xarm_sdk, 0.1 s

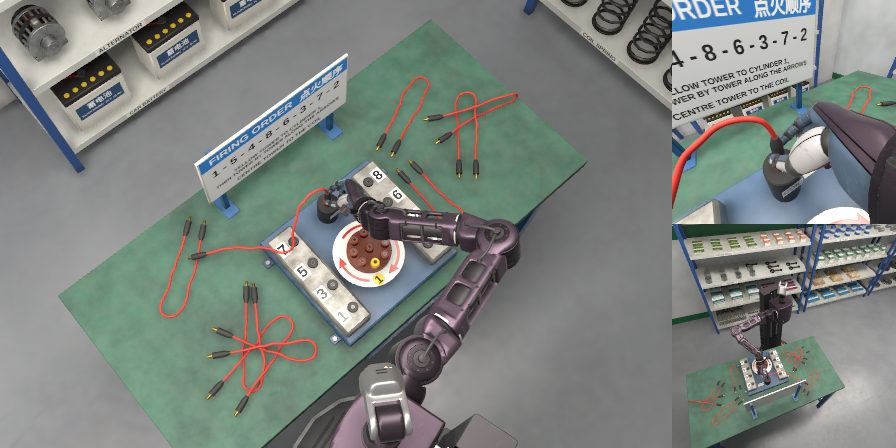R 456 -441 141, 64 32 -70, 43 -90 -2, 6, tips 13 28 104, 13 55 105, 5 38 53, -8 36 47, -18 35 42. Base. Camera 54 156 1744, 20 -32 -93, -83 -56 1
arm.set_servo_cartesian([455.8, -440.7, 140.8, -178.5, -45.3, 24.3])
arm.set_gripper_position(66)
arm.move_thumb(12.9, 27.6, 104.3)
arm.move_index(12.7, 55.3, 105.1)
arm.move_middle(5.1, 37.6, 52.7)
arm.move_ring(-8.3, 36.2, 47.0)
arm.move_little(-18.1, 34.8, 42.5)
base.move(0.0, 0.0, 0.0)

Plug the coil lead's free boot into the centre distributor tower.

arm.set_servo_cartesian([438.8, -448.1, 160.7, -178.7, -44.6, 24.4])
arm.move_thumb(13.4, 28.2, 104.1)
arm.move_index(12.9, 54.6, 104.8)
arm.move_middle(5.1, 37.7, 52.8)
arm.move_ring(-8.5, 36.1, 46.7)
arm.move_little(-17.6, 34.0, 43.1)
base.move(-0.1, 0.0, 0.0)
